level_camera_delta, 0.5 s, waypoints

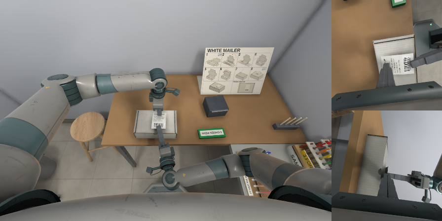R -37 668 335, -23 8 97, -1 -100 8, 0. L -36 665 430, -1 100 0, -2 0 -100, 0. Base. Head -1 56. Camera 1538, 0 83 56, 100 0 0

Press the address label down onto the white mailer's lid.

R501496494499500500512 L500512500501500499500 B500500500
